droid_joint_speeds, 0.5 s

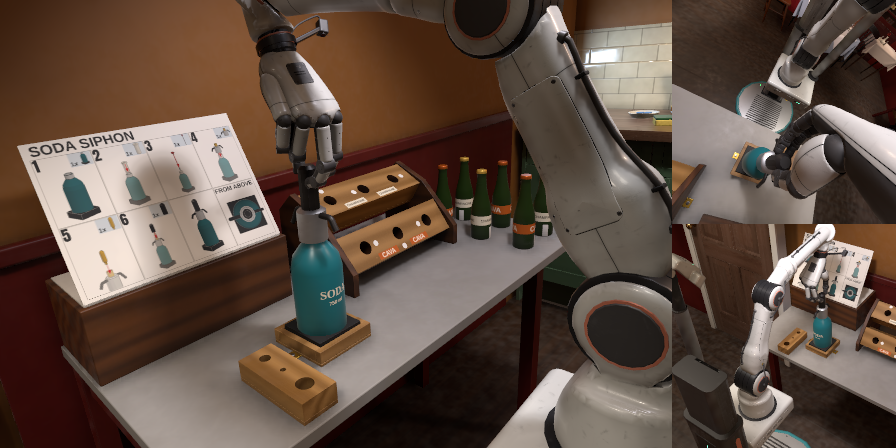R joints 0 21 65 -58 149 131, 579 -15 1096, 29 -7 -95, -94 18 -30, 27, tips 18 41 176, 34 87 177, 9 92 178, -15 61 80, -31 59 73. Torso joints 412. Base. Camera -41 544 1278, 67 -67 -32, -72 -69 -8

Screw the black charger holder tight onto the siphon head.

[-0.02, -0.12, 0.10, 0.11, -0.22, 0.08, 0.76, -0.021, -0.050, 0.013, 0.004, 0.023, 0.006, 0.002, 0.029, 0.008, 0.000, 0.000, 0.000, 0.000, 0.000, 0.000, 0.000, 0.000, 0.000, 0.000]
